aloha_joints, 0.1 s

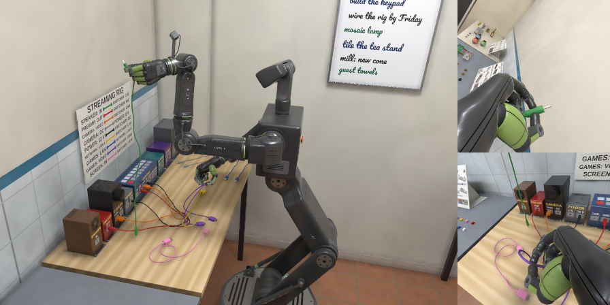R joints 43 2 -73 122 14 -81 99, 303 207 991, -14 69 -71, 98 18 -2, 0, tips 18 36 106, 20 50 108, 6 45 64, -10 43 57, -22 42 51. L joints 90 11 -7 93 -36 -103 90, 540 377 1503, 98 17 -12, 17 -99 0, 0, tips 18 -34 106, 19 -54 108, 7 -45 63, -10 -43 56, -22 -41 51. Torso joints 443. Base. Camera -81 1621 1826, 18 -89 -42, -98 -21 4
[1.574, 0.185, -0.129, 1.625, -0.628, -1.789, 1.569, 0.00, 0.018, -0.034, 0.106, 0.019, -0.054, 0.108, 0.007, -0.045, 0.063, -0.010, -0.043, 0.056, -0.022, -0.041, 0.051, 0.759, 0.031, -1.278, 2.134, 0.246, -1.414, 1.730, 0.00, 0.018, 0.036, 0.106, 0.020, 0.050, 0.108, 0.006, 0.045, 0.064, -0.010, 0.043, 0.057, -0.022, 0.042, 0.051, 0.443, 0.000, 0.000, 0.000]

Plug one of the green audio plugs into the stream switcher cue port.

[1.575, 0.185, -0.129, 1.624, -0.628, -1.789, 1.569, 0.00, 0.020, -0.052, 0.096, 0.023, -0.035, 0.095, 0.007, -0.044, 0.063, -0.011, -0.042, 0.056, -0.021, -0.041, 0.051, 0.759, 0.031, -1.278, 2.133, 0.246, -1.414, 1.729, 0.00, 0.018, 0.040, 0.105, 0.021, 0.045, 0.104, 0.006, 0.045, 0.064, -0.010, 0.043, 0.057, -0.022, 0.042, 0.051, 0.443, 0.000, 0.000, 0.000]
